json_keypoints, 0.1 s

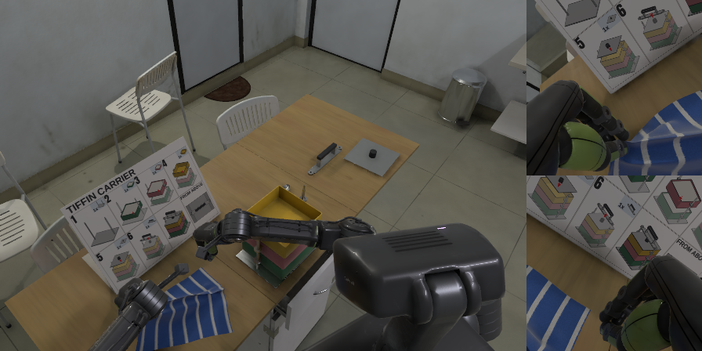R 568 92 110, -2 6 -100, 95 31 0, 0, tips 14 35 123, 21 45 124, 4 49 124, -13 51 122, -28 53 110. L 499 287 108, 2 -7 -100, -95 -32 1, 0, tips 15 -40 125, 22 -53 126, 4 -51 125, -12 -47 121, -28 -49 109. Base. Camera -76 281 1058, 62 -36 -69, -49 -87 1
{"right": {"points": [569.9, 84.7, 229.4, 558.3, 89.2, 109.6, 577.3, 95.5, 109.7], "thumb": [13.7, 34.6, 123.4], "index": [20.7, 45.1, 123.7], "middle": [3.8, 48.9, 124.2], "ring": [-12.8, 50.6, 121.6], "little": [-27.7, 53.2, 109.6]}, "left": {"points": [497.6, 295.2, 227.6, 490.0, 284.1, 107.9, 509.0, 290.4, 107.8], "thumb": [14.9, -40.1, 125.1], "index": [22.3, -52.5, 126.3], "middle": [4.4, -50.7, 125.4], "ring": [-12.5, -47.1, 121.2], "little": [-27.8, -49.2, 108.8]}, "base": [0.0, 0.0, 0.000]}

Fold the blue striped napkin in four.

{"right": {"points": [586.0, 90.1, 259.0, 574.4, 94.6, 139.2, 593.4, 100.9, 139.3], "thumb": [14.4, 35.4, 123.2], "index": [21.2, 48.6, 124.5], "middle": [3.7, 49.1, 124.2], "ring": [-12.8, 50.7, 121.6]}, "left": {"points": [515.2, 300.9, 256.1, 507.4, 289.9, 136.4, 526.4, 296.2, 136.3], "thumb": [16.9, -57.6, 119.2], "index": [20.4, -41.5, 122.2], "middle": [4.7, -46.6, 123.0], "ring": [-12.4, -46.9, 121.1], "little": [-27.7, -50.1, 108.7]}}
